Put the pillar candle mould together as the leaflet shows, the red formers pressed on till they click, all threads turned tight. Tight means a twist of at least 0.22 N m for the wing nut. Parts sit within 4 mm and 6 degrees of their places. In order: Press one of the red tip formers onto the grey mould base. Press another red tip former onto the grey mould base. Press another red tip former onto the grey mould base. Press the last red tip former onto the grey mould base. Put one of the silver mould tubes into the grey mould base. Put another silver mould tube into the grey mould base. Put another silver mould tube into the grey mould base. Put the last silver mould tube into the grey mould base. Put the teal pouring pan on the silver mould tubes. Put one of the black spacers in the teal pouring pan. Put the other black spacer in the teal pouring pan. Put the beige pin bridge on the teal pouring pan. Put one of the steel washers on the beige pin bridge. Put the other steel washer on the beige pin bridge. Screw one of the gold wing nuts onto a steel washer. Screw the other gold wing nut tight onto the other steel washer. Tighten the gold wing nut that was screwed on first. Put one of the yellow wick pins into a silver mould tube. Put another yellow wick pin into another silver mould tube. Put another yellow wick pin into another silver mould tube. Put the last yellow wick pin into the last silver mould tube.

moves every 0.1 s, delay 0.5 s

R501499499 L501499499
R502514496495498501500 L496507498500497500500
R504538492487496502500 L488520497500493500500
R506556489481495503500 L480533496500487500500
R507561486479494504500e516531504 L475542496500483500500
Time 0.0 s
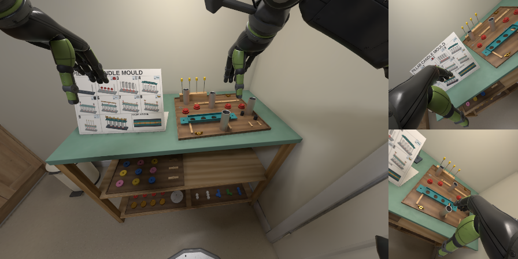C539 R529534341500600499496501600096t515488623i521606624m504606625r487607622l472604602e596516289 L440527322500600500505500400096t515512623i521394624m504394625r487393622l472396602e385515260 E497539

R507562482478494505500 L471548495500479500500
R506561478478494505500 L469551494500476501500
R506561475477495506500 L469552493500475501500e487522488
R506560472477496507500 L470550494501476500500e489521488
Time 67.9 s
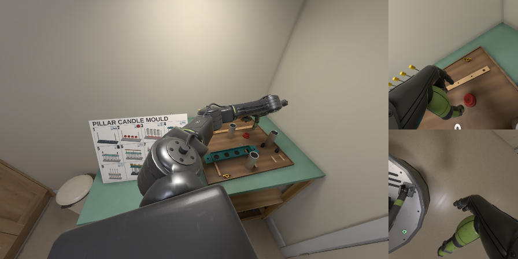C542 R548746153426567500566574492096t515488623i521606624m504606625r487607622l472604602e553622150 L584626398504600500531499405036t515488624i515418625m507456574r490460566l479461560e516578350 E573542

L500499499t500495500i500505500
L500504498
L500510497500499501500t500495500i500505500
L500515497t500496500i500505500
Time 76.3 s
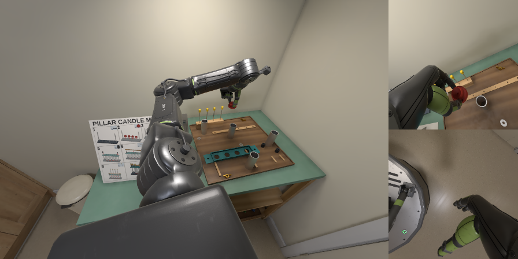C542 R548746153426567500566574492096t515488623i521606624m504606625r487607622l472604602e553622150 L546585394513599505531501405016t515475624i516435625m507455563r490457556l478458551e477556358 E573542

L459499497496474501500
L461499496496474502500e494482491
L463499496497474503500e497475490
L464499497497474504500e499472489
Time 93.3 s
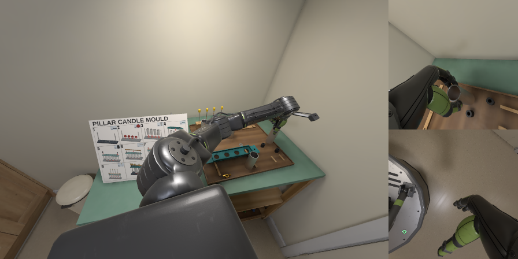C542 R548746153425567500566574492096t515488623i521606624m504606625r487607622l472604602e553622150 L613619380500600500444500417033t515478624i524430625m506430625r490460558l479460552e524584344 E573542

L499498498500501499500e497482508
Le498483507
L500498499e500483505
Le501484504
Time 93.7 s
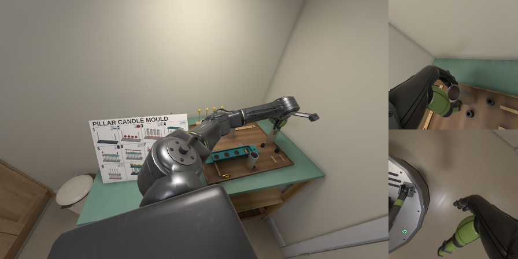C542 R548746153425567500566574492096t515488623i521606624m504606625r487607622l472604602e553622150 L613619380500600500444500417033t515478624i524430625m506431625r490459557l479459552e524580346 E573542

Le501482504
Le501481504
L499498498e502482503
Le502489501
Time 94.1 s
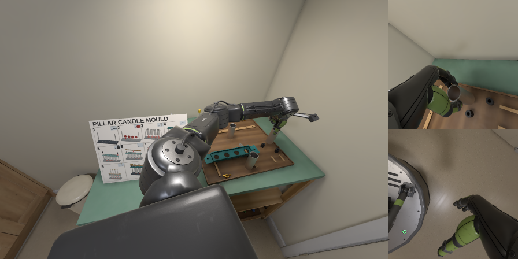C542 R548746153425567500566574492096t515488623i521606624m504606625r487607622l472604602e552622150 L613619380500600500444500417033t515478624i524430625m506431625r490458556l478458551e522573349 E573542

hold
L499498500
hold
hold
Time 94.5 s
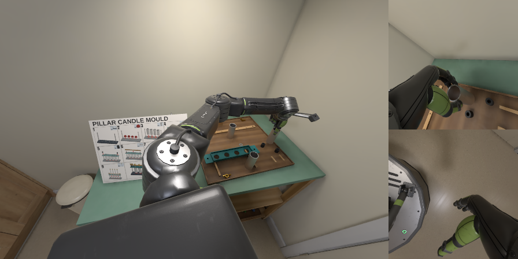C542 R548746153426567500566574492096t515488623i521606624m504606625r487607622l472604602e553622150 L613619380500600500444500417033t515478624i524430625m506431625r490458556l478458551e522565351 E573542

L489487500500498500500
L479476502500496501500
L468468503500493500500
L460466504500490500500
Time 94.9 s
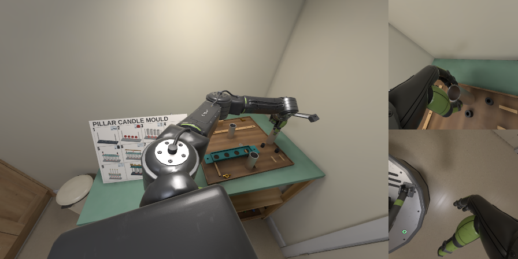C542 R548746153425567500566574492096t515488623i521606624m504606625r487607622l472604602e552622150 L613619380500600500444500417033t515478624i524430625m506431625r490458556l478458551e522563351 E573542

L454463505500488500500
L451462505500486501500
L450461505500485501500
L450462505500485501500
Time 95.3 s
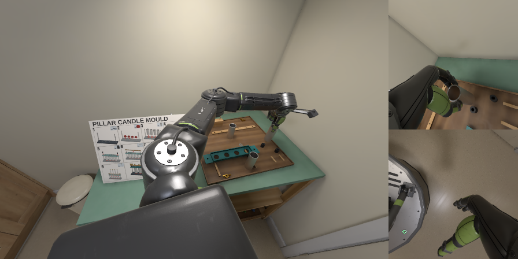C542 R548746153425567500566574492096t515488623i521606624m504606625r487607622l472604602e552622150 L607613380500600500447500415033t515478624i524430625m506431625r490458556l478458551e518561353 E573542

L452464505500486501500
L455466505500487501500
L461470504499489501500
L467475503499492501500
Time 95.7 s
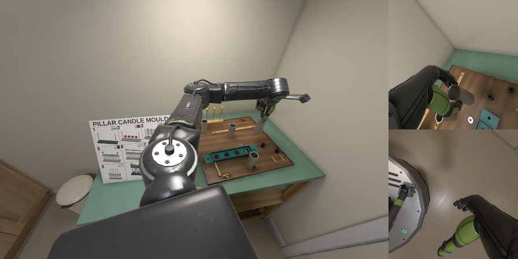C542 R548746153426567500566574492096t515488623i521606624m504606625r487607622l472604602e553622150 L588598383501600500464500407033t515478624i524430625m506431625r490458556l478458551e503556358 E573542

L473479502500494501500
L479483502500496500500
L488490500500498500500
hold
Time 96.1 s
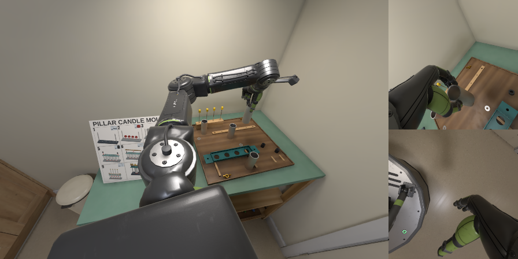C542 R548746153425567500566574492096t515488623i521606624m504606625r487607622l472604602e553622150 L569584386501600500483501401033t515478624i524430625m506431625r490458556l478458551e490553359 E573542

hold
hold
hold
hold
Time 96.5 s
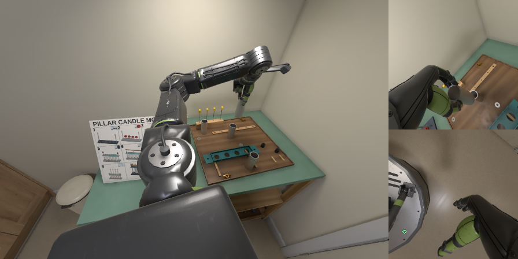C542 R548746153426567500566574492096t515488623i521606624m504606625r487607622l472604602e553622150 L558576387501600500491500400033t515478624i524430625m506431625r490458556l478458551e483551359 E573542

L500498498
hold
hold
hold
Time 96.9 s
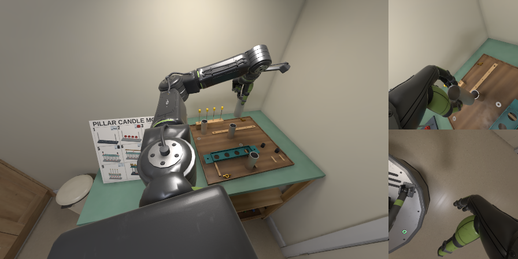C542 R548746153426567500566574492096t515488623i521606624m504606625r487607622l472604602e553622150 L558576387500600500492500400033t515478624i524430625m506431625r490458556l478458551e482551359 E573542

Lm500508498r500499500 B502499503
B506498513
B513495526
B519493540
B525491552
B530490562
B534489569
B537488574
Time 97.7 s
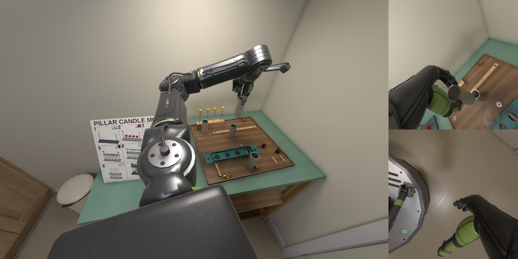C542 R549746153426567500567574492096t515488623i521606624m504606625r487607622l472604602e553622150 L558576387500600500492500400033t515478624i524430625m506431625r490457556l478458551e483551359 E573542

B537488575
B536489574
B534489569
B531490563
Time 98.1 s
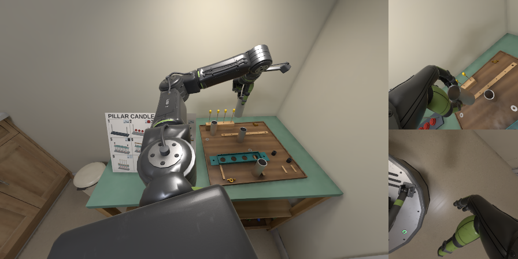C542 R549746153426567500567574492096t515488623i521606624m504606625r487607622l472604602e553622151 L558576387500600500491500400033t515478624i524430625m506431625r490457556l478458551e483551359 E573542

B526491554
B520493542
B514495529
B507497515
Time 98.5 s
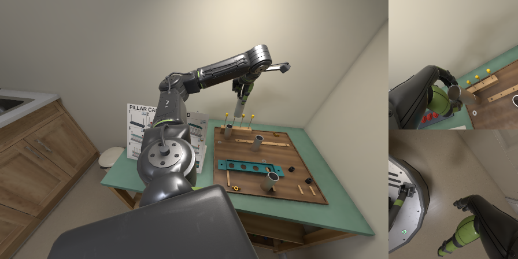C542 R548746154425567500566574492096t515488623i521606624m504606625r487607622l472604602e552622151 L558576387500600500492500400033t515478624i524430625m506431625r490457556l478458551e482551359 E573542

hold
hold
hold
hold
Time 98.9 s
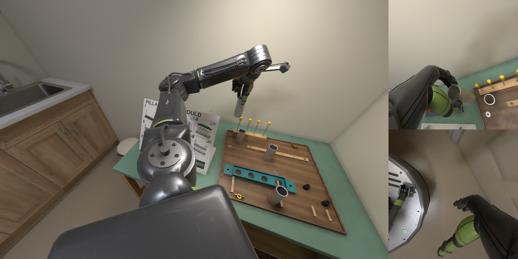C542 R548746153425567500566574492096t515488623i521606624m504606625r487607622l472604602e552622150 L558576387500600500492500400033t515478624i524430625m506431625r490457556l478458551e481551359 E573542

hold
hold
hold
hold
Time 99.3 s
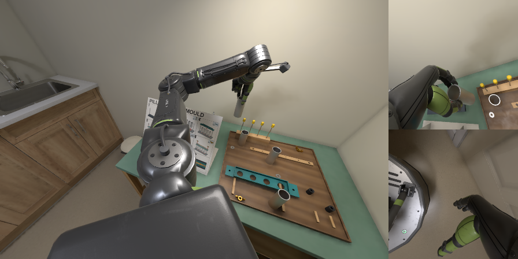C542 R548746153426567500566574492096t515488623i521606624m504606625r487607622l472604602e553622150 L558576387500600500492500400033t515478624i524430625m506431625r490457556l478458551e482551359 E573542

L499488509
L499479522
L497477537
L490481545
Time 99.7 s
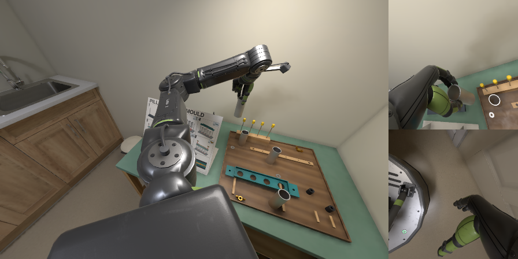C542 R548746153425567500566574492096t515488623i521606624m504606625r487607622l472604602e552622150 L558576387500600500492500400033t515478624i524430625m506431625r490457556l478458551e483551359 E573542

L472486539
L453490527
L440494513501495499500
L437500503501489499500
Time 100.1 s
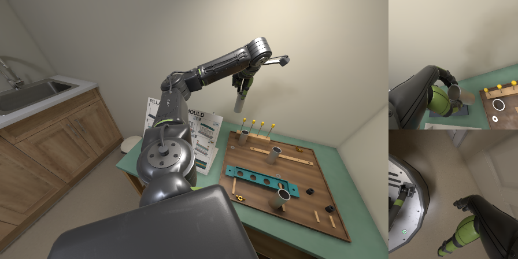C542 R548746153426567500566574492096t515488623i521606624m504606625r487607622l472604602e553622150 L558571393500600500492500400033t515478624i524430625m506431625r490457556l478458551e484551359 E573542

L442513498501483499500
L450527498501480500500
L465542498501480500500e469504489
L480553499500483499500e480503492
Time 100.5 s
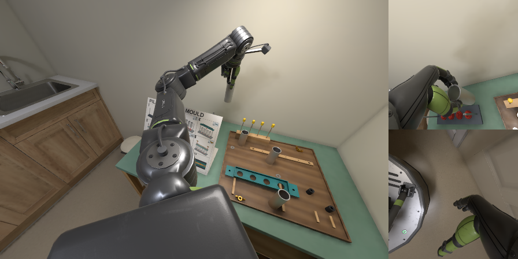C542 R548746153425567500566574492096t515488623i521606624m504606625r487607622l472604602e552622150 L544566409500600500492500400033t515478624i524430625m506431625r490457556l478458551e479550358 E573542

L492557499500490499500e488501495
L497557499499496500500e494499498
L500551499e498500500
L501543499499500500500e501501501
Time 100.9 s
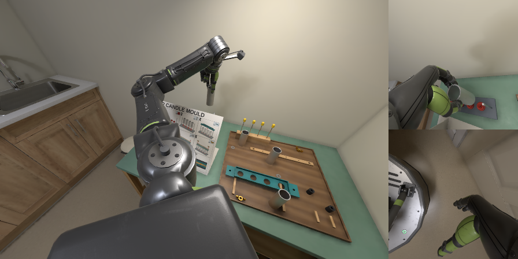C542 R549746153426567500567574492096t515488623i521606624m504606625r487607622l472604602e553622150 L521575409501600501518501402033t515478624i524430625m506431625r490457556l478458551e461552354 E573542

L501534499499500500500
L500525499
L500513499
hold
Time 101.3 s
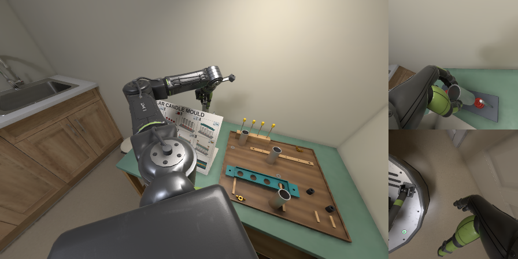C542 R549746153426567500567574492096t515488623i521606624m504606625r487607622l472604602e553622150 L517600409502600501530500405033t515478624i524430625m506431625r490457556l478458551e454552351 E573542

hold
hold
hold
L501503499
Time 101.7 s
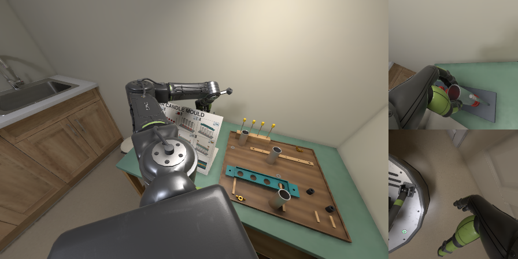C542 R549746153426567500567574492096t515488623i521606624m504606625r487607622l472604602e553622150 L517614409502600500530499405033t515478624i524430625m506431625r490457556l478458551e455552351 E573542

L502509499
L502510499
L501508499
L500506499
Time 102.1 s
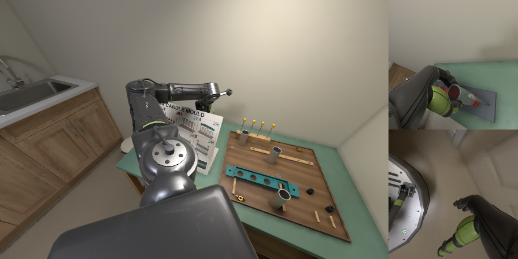C542 R549746153426567500567574492096t515488623i521606624m504606625r487607622l472604602e553622150 L517614409502600500530499405033t515478624i524430625m506431625r490457556l478458551e455552351 E573542

L500505499
L500505499
L500504499
hold
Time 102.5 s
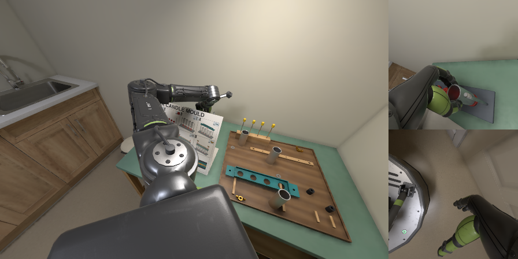C542 R549746153426567500567574492096t515488623i521606624m504606625r487607622l472604602e553622150 L517618409502600500530499405033t515478624i524430625m506431625r490457556l478458551e456552352 E573542

hold
hold
L500499498t501491499i499505499m500504499
Lt500499500i500501500m500501500
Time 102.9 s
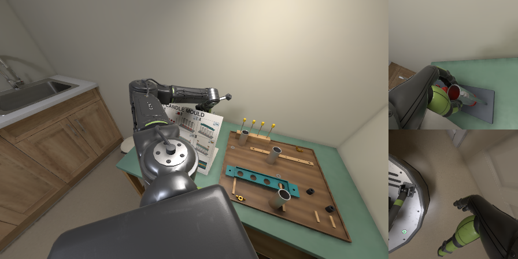C542 R549746153426567500567574492096t515488623i521606624m504606625r487607622l472604602e553622150 L517621409502600500530499405033t515478624i524430625m506431625r490457556l478458551e457552352 E573542

L500499499t500502500i500498500m500498500
Lt500504500i500496500m500496500
Lt500510500i500489500m500488500r500501502l500501501
Lt500512500i500486500m500485500r500502504l501503503
Lt500508500i500490500m500490500r500501503l500501504
Lr500501506l500501503
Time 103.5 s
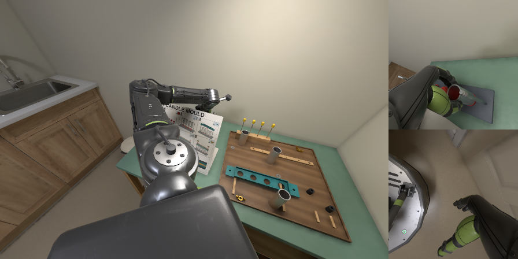C542 R549746153426567500567574492096t515488623i521606624m504606625r487607622l472604602e553622150 L517621408502600500530499405035t515479625i524430625m506430626r490457556l478458551e457552352 E573542

Ll500501505
Lr500501505
Lr500500502l501500504
Lr500500502
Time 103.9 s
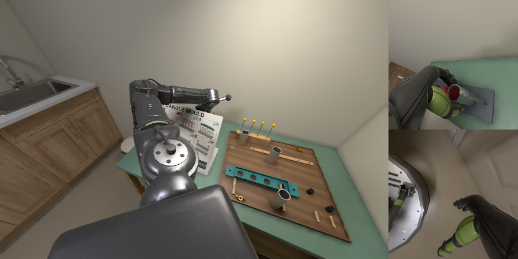C542 R549746153426567500567574492096t515488623i521606624m504606625r487607622l472604602e553622150 L517621409502600500530499405055t515489625i524419626m506419626r490458558l478459552e457552352 E573542

L500489499500501500500
L500474499500503500500
L502459496499507501500
L506448492499511502500
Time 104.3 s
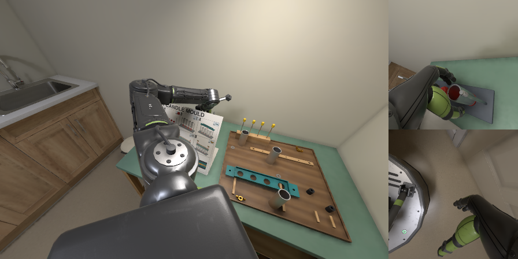C542 R549746153426567500567574492096t515488623i521606624m504606625r487607622l472604602e553622150 L517621409502600500530499405062t515492625i524415626m506415626r490460564l478461558e457552352 E573542

L514447483500516502500
L525453471500519502500e501503501
L534464460500521503500e509504504
L541478454500522503500
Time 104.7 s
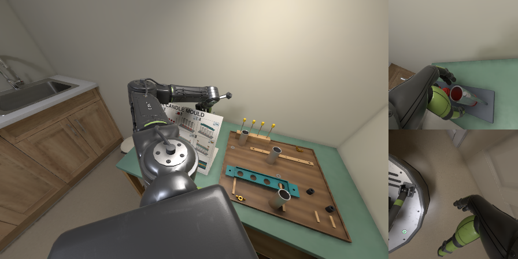C542 R549746153426567500567574492096t515488623i521606624m504606625r487607622l472604602e553622150 L517616409502600500528499404062t515492625i524415626m506415626r490460566l479461560e455552351 E573542

L544489451500523503500
L545495449501524503500
L544498449501525503500
L544500449501526503500
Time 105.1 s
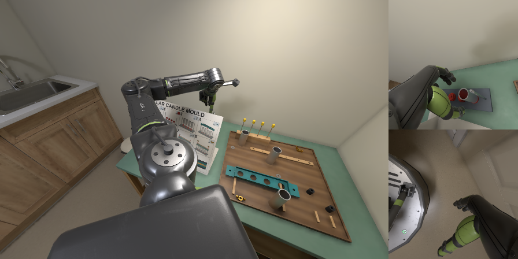C542 R549746153426567500567574492096t515488623i521606624m504606625r487607622l472604602e553622150 L524596402499600499507499400062t515492625i524415626m506415626r490460566l479461560e454552351 E573542

L544500449501526502500
L544500448501525502500
L542501447501525502500e541500506
L539504446502525502500e541499503
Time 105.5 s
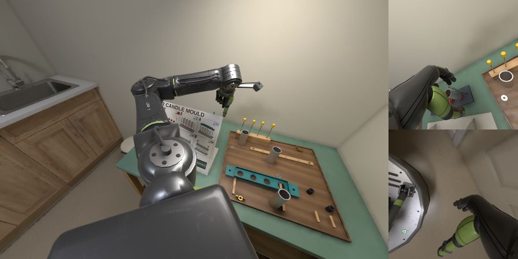C542 R549746153426567500567574492096t515488623i521606624m504606625r487607622l472604602e553622150 L542589382495600501473500404062t515492625i524415626m506415626r490460566l479461560e461552354 E573542

L535508444502525501500e540499502
L530513442502525501500e540502500
L524518441502524501500e539504497
L518523440503523501500
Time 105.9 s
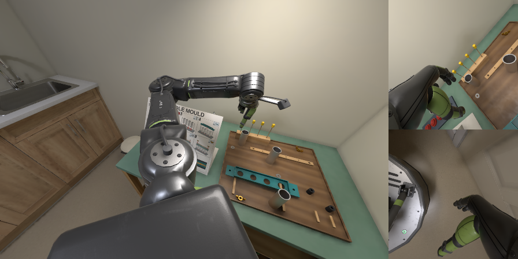C542 R549746153426567500567574492096t515488623i521606624m504606625r487607622l472604602e553622150 L561589360492599506439500421062t515492625i524415626m506415626r490460566l479461560e476553358 E573542

L512526442502521500500
L508527445502519500500
L505527451502516500500
L503524458501513500500e528511491
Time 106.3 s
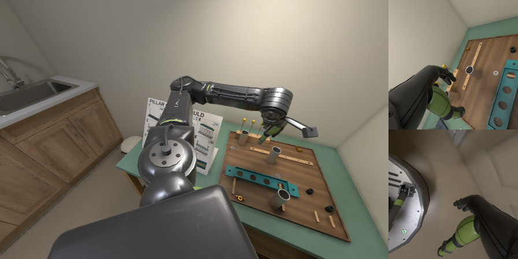C542 R548747153425567500566574492096t515488623i521606624m504606625r487607622l472604602e552622151 L576594336492599512414500449062t515492625i524415626m506415626r490460566l479461560e494553359 E573542

L502522468500510500500
L501519479500506499500
L500515488500503499500
hold
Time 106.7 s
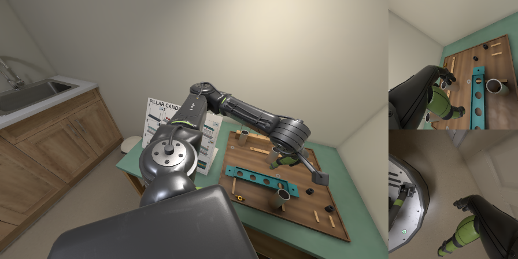C542 R548747154425567500566574492096t515488623i521606624m504606625r487607622l472604602e552622151 L582605312496598518402500478062t515492625i524415626m506415626r490460566l479461560e510558357 E573542

hold
L499499500
hold
L500502500t500495500i500504500m500505500
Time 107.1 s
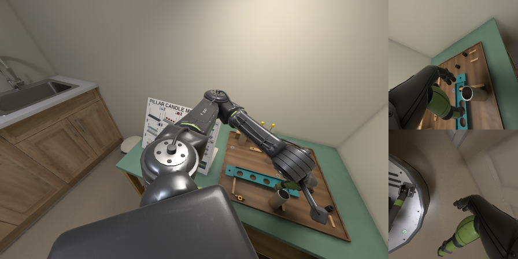C542 R548746154425567500566574492096t515488623i521606624m504606625r487607622l472604602e552622151 L584615298498598520400500493062t515492625i524415626m506415626r490460566l479461560e520562353 E573542

L500508500
L499514500i500504500m500506500
L499516500501500500500t500496500i500505500m500506500
L499514500t500496500i500505500m500506500
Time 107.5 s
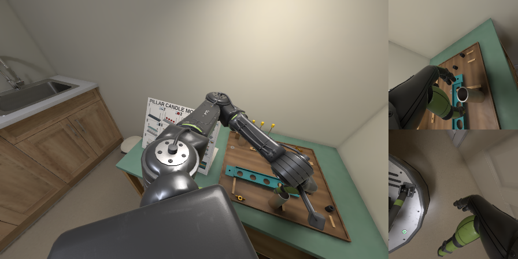C542 R548746154426567500566574492096t515488623i521606624m504606625r487607622l472604602e552622151 L584617296499598520400500494062t515492625i524415626m506415626r490460566l479461560e521564352 E573542

L499511500500500500500t500496500i500505500m500506500
L499507500t500496500i500506500m500506500
Lt500496500i500506500m500506500
Lt500496500i500506500m500506500
